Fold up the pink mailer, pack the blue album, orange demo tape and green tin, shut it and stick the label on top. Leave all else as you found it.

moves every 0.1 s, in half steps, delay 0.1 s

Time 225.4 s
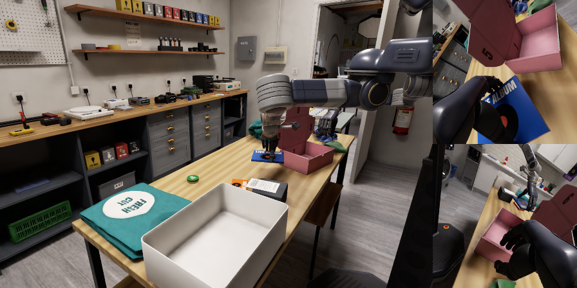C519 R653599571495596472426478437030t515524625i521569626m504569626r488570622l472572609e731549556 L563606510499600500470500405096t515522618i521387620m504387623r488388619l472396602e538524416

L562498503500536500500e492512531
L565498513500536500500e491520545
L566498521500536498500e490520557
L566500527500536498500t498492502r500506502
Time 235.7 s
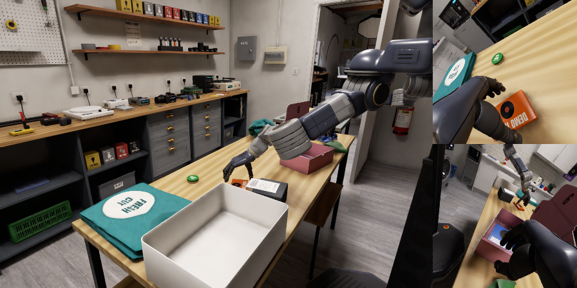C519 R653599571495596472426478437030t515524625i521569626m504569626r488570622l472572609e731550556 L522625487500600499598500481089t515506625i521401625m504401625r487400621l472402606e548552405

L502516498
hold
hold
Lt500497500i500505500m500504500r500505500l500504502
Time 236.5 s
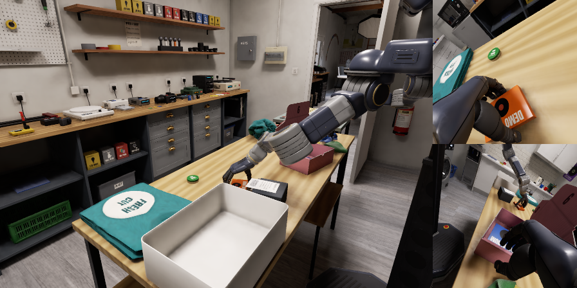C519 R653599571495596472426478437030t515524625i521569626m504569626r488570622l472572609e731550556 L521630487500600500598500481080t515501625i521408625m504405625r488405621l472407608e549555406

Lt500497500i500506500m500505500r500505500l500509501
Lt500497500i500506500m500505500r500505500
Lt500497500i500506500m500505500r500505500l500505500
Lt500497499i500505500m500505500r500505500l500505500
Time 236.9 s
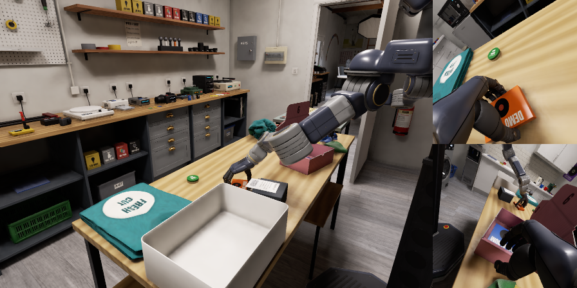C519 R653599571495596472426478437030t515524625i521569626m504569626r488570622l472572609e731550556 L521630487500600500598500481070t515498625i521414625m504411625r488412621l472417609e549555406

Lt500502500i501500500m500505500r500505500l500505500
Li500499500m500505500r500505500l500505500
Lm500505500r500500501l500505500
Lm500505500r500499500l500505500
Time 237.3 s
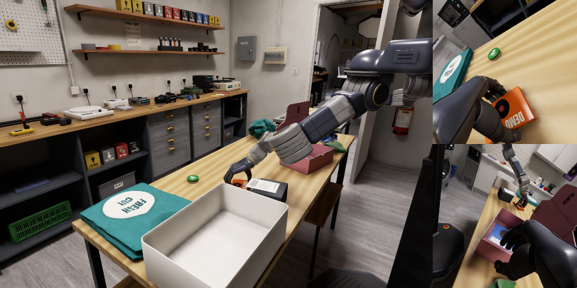C519 R653599571495596472426478437030t515524625i521569626m504569626r488570622l472572609e731550556 L521630487500600500598500481069t515501624i521415625m504416625r488417622l472423609e549555406

Lt499500500m500501500l500505500
Lt500493501i500504500r500501500l500494500
Lt500486501i500507500m500502500
Lt501481500i500510499m500504499r500502500
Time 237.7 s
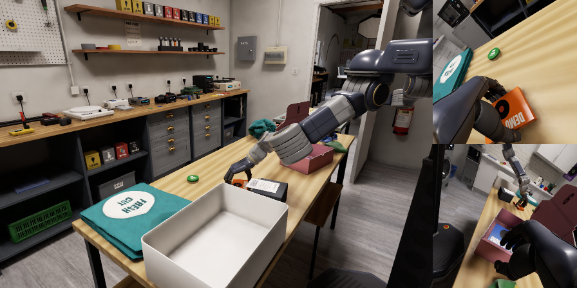C519 R653599571495596472426478437030t515524625i521569626m504569626r488570622l472572609e731550556 L522630487500600500598500481067t515500625i521417625m504417625r488416622l472424609e549555406

Li500508500m500506499r500502500
Li500509500m500507499l500501500
Lt500484500r500503500
Li500509499
L502492502
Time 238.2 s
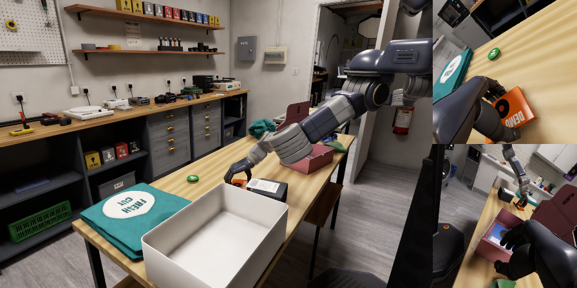C519 R653599571495596472426478437030t515524625i521569626m504569626r488570622l472572609e731550556 L521630487500600500598500481065t516498625i521418626m504417625r487417622l472421609e549555406

L506460522
L513426543500504500500e474474530
L540426555500514500500e471472538
L565440559500522500500e475482542
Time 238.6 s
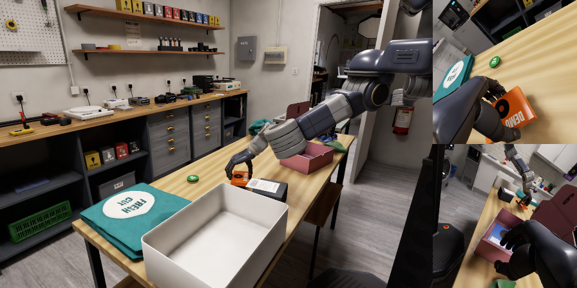C519 R653599571495596472426478437030t515524625i521569626m504569626r488570622l472572609e731550556 L524620493500600500598500479065t516498625i521418625m504418625r487417622l472421609e546552409

L578450556500524500500e479490548
L584458552500524500500e484496551
L591466543500524500500e486498549
L601476533500526500500e490502549
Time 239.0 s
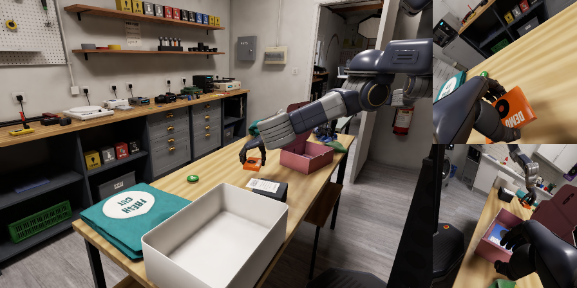C519 R653599571495596472426478437030t515524625i521569626m504569626r488570622l472572609e731550556 L541610505500600500592500461065t516498625i521418625m504418625r487417622l472421609e541550419

L604480524500526500500e494508551
L606484522500524500500e496514558
L604486528500524498500e499514572
L601490537500522498500t499483500e504516586
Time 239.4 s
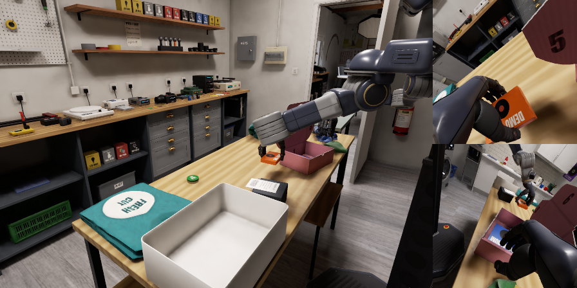C519 R653599571495596472426478437030t515524625i521569626m504569626r488570622l472572609e731550556 L564606511499600500583500445065t516498625i521418625m504418625r487417622l472421609e540551430

L594492549500518500500e513522601
L587496562500514500500e522522609
L583500568500512500500e530518608
L581500570500512500500e538512604
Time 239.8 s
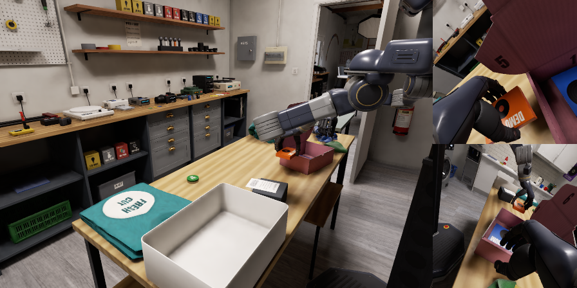C519 R653599571495596472426478437030t515524625i521569626m504569626r488570622l472572609e731550556 L584604523500600499575500434065t515498625i521418625m504418625r487417622l472421609e543555452

L581500570502514498500e545506597
L581500570502514498500e551502591
L581498570502512500500e556498586
L579502568500512500500e560496580
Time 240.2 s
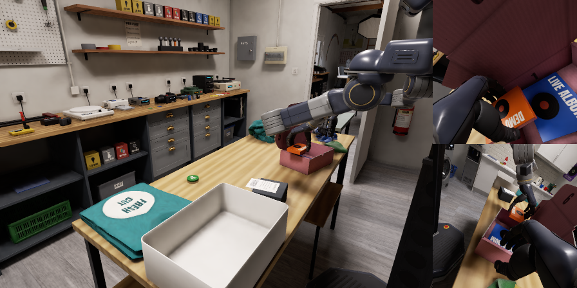C519 R653599571495596472426478437030t515524625i521569626m504569626r488570622l472572609e731550556 L603605538500600499568500427065t515498625i521418625m504418625r487417622l472421609e554557474

L569516561500512500500e555500562
L554534550502510500500e547508543
L530552530e531516518
L509564509e518524499
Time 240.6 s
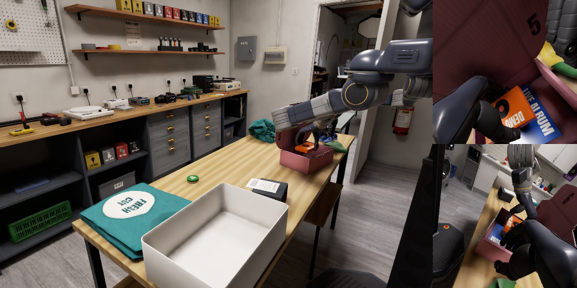C519 R654600571495596472426477437030t515524625i521569626m504569626r488570622l472572609e731550556 L617610551500600499563500422065t515498625i521418625m504418625r487417622l472421609e566557488

L498564500e509526489
L498558498e507522489
L498542498
L500528498
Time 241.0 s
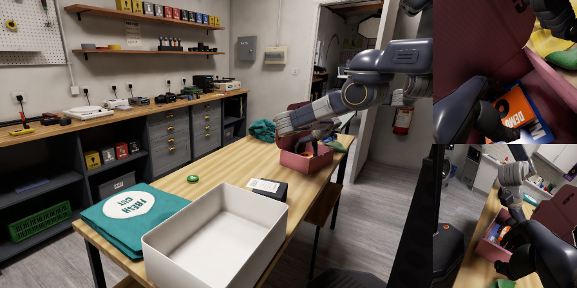C519 R653599571495596472426477437030t515524625i521569626m504569626r488570622l472572609e731550556 L617624552500600499563500422065t515498625i521418625m504418625r487417622l472421609e569562487

L500514496
L500504496t498487500i500506499m500505499
Lt499496500i500502500m500502500r500501500
Lt500501500i500499500m500499500r500499500l500499500
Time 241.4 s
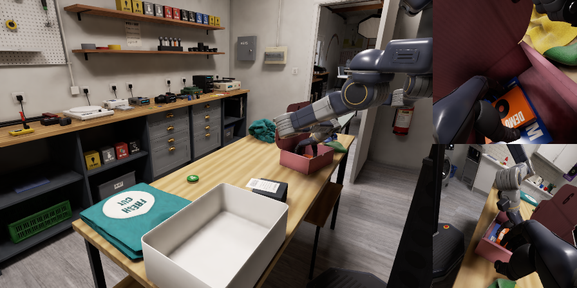C519 R654599571495596472426477437030t515524625i521569626m504569626r488570622l472572609e731550556 L617627552500600500563500422065t515498625i521418625m504418625r487417622l472421609e570564486

Lt501502500i500497500m500497500r500497500l500497500
Lt501502500i500496500m500496500r500496500l500496500
Lt500503500i500495500m500495500r500495500l500496500
Lt500507500i500488500m500485500r500487500l500485497
Lt499504500i500489500m500484500r500489500l500485496
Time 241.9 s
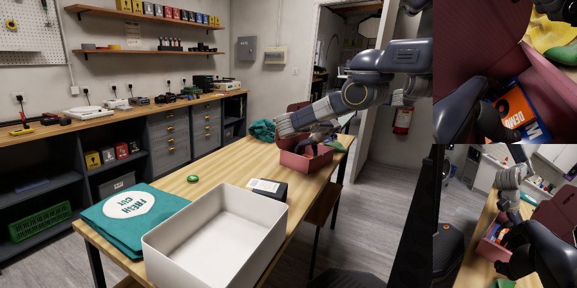C519 R654599571495596472426477437030t515524625i521569626m504569626r488570622l472572609e731550556 L617627552500600500563500422072t516502624i521414625m504414625r487413622l472417609e570564486

Lt500499500m500485499
Lt500497500
Lm500502500
Lm500505501
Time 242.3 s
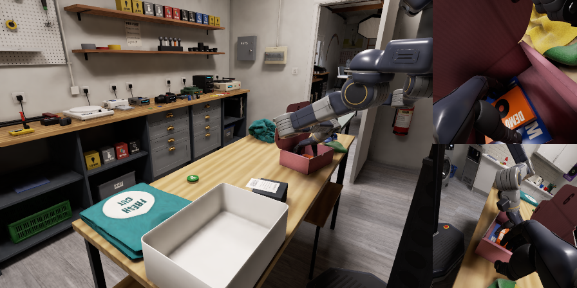C519 R654599571495596472426477437030t515524625i521569626m504569626r488570622l472572609e731550556 L617627552500600500563500422088t515504625i521403625m504397624r487402622l473405607e570564486

Lm500506501
hold
hold
hold
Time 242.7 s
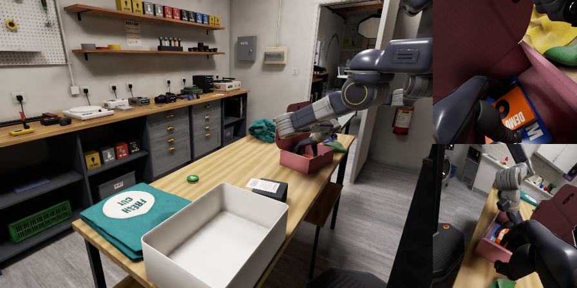C519 R654599571495596472426477437030t515524625i521569626m504569626r488570622l472572609e731550556 L617627552500600500563500422086t515503624i521403625m504402625r487402622l473405607e570564486

hold
L498500496
hold
Lm499501500
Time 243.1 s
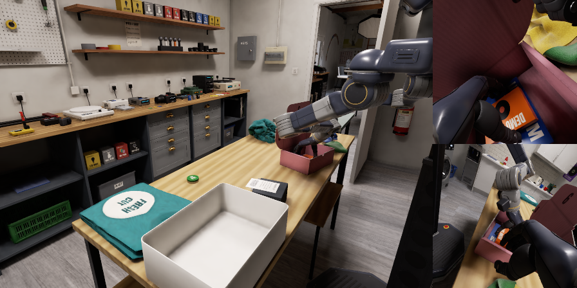C519 R654599571495596472426477437030t515524625i521569626m504569626r488570622l472572609e731550556 L617627552500600500563500422085t515503624i521403625m504403625r487402622l473405607e570564486

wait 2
L501452492
L501408482t500496500i500505500m500505500r500503500l499502501e480468507
L492396471t500495500i500506500r500504500e470460502
L479408455i500506500m501505500e463468489
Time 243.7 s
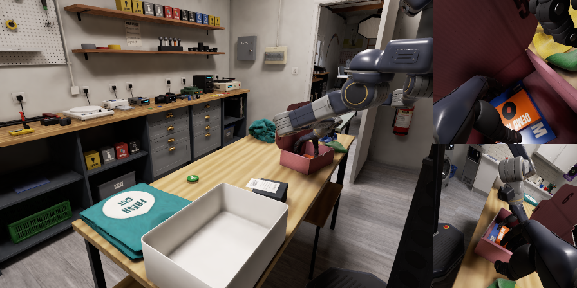C519 R654599571495596472426477437030t515524625i521569626m504569626r488570622l472572609e731550556 L617617550500600500563500422083t515503625i521404625m503405625r487403622l473406607e568561487

L452440441500498500500t500499500i500501500m500501500r500504500e449482460
L429474431t500494500i500504500m500502500e437494430
L416494426498498500500t499498500i500501500m500501500e433498411
L416498424498496500500t500494500i500504500m500502500e437494402
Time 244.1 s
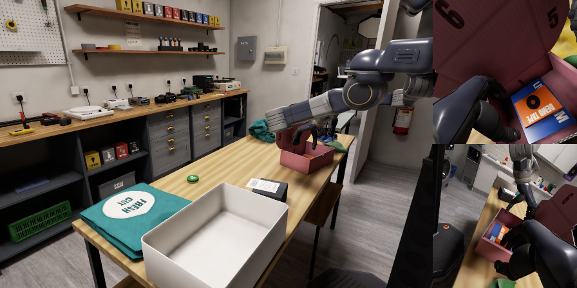C519 R654599571495596472426477437030t515524625i521569626m504569626r488570622l472572609e731550556 L607604539500600500563500423074t515498625i521409625m504409625r487408622l472407608e557556478

L416498426t500501500i500499500m500501500e444488394
L417498428500498500500e452482385
L415498432500498500500m500499500e459476379
L409498436500496500500e473470378
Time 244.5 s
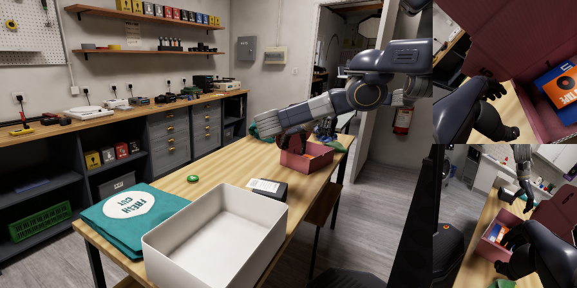C519 R653599571495596472426477437030t515524625i521569626m504569626r488570622l472572609e731550556 L589603523500600500565500424070t515495625i521411625m504410625r487409622l472407608e544554455

L402500451500494500500e484466385
L395502468498492500500e491466400
L392502478498492500500e498468420
L393502484500492500500e503470434
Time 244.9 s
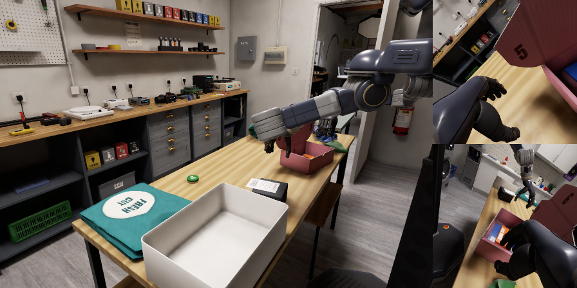C519 R653599571495596472426477437030t515524625i521569626m504569626r488570622l472572609e731550556 L567604513500600500568500426071t515496625i521410625m504409625r487409622l472407608e539547430

L391502486500492502500e504474446
L391500486500492502500e505478458
L393500486502492500500e504476470
L393502486502494500500
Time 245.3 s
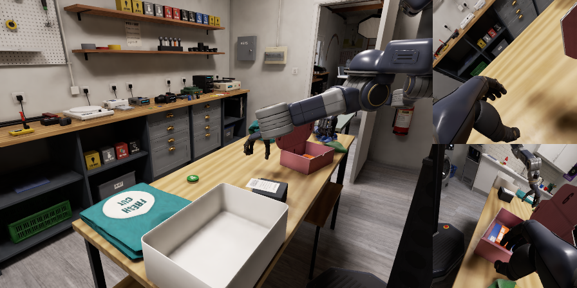C519 R653599571495596472426478437030t515524625i521569626m504569626r488570622l472572609e731550556 L543604511500600499572499431071t515496625i521410625m504409625r487409622l472407608e540541417

L393502486500494502500
L393500486500492502500e500486494
L393502486500492500500e496486504
L393502486500492500500e495490510
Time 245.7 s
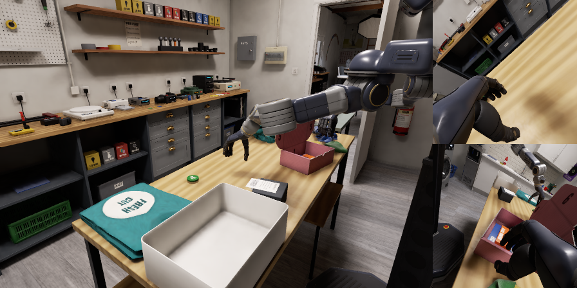C519 R653599571495596472426478437030t515524625i521569626m504569626r488570622l472572609e731550556 L519605508500600500575500434071t515496625i521410625m504409625r487409622l472407608e540537413

L395504486500492502500e493498519
L395510486502492502500e494504523
L399524487e492514533
L401538489500496502500
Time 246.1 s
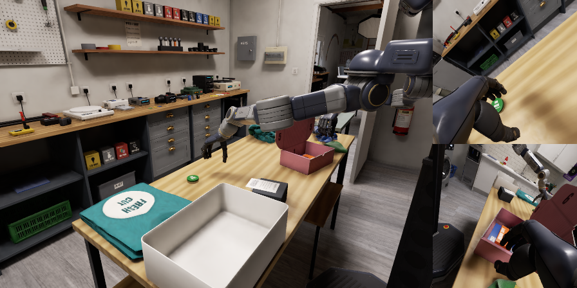C519 R653599571495596472426478437030t515524625i521569626m504569626r488570622l472572609e731550556 L495606506500600500579499439071t515496625i521410625m504409625r487409622l472407608e539536416

L405548493
L415550494500498500500
L450532496
L486512497
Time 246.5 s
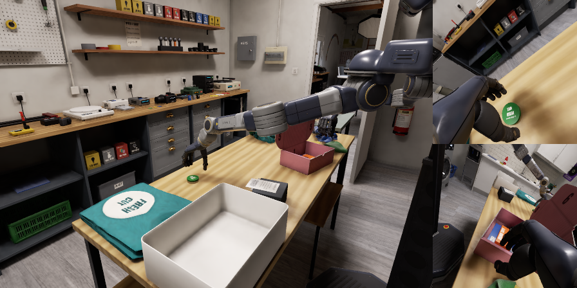C519 R653599571495596472426478437030t515524625i521569626m504569626r488570622l472572609e731550556 L473616505501600500580499440071t515496625i521410625m504409625r487409622l472407608e538543427

hold
hold
hold
hold
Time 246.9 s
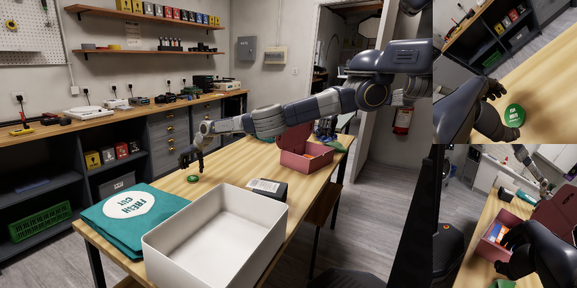C519 R653599570495596472426478437030t515524625i521569626m504569626r488570622l472572609e731550556 L471618504500600500580500441071t515496625i521410625m504409625r487409622l472407608e538544428

L504500502
hold
hold
L504498500
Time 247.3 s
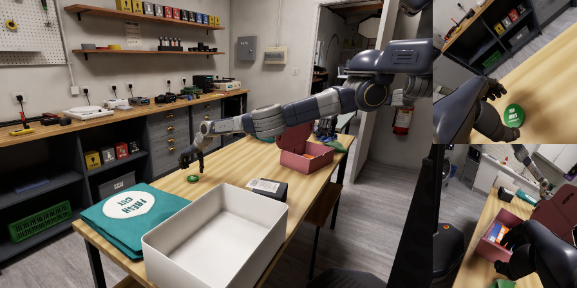C519 R653599571495596472426478437030t515524625i521569626m504569626r488570622l472572609e731550556 L471618505500600500580500441071t515496625i521410625m504409625r487409622l472407608e538545428

hold
hold
L500534496
L495566492e508534525
L498562494
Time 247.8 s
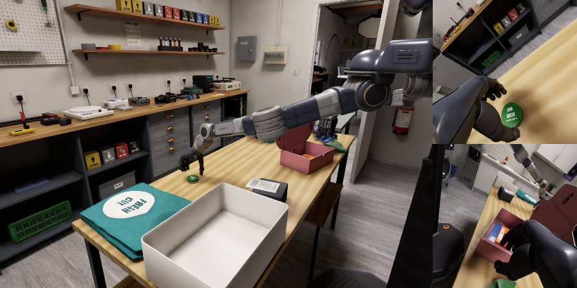C519 R653599571495596472426478437030t515524625i521569626m504569626r488570622l472572609e731550556 L472623504501600500580499440071t515496625i521410625m504409625r487409622l472407608e539546429

L500534496
L502514498
L502502498
hold
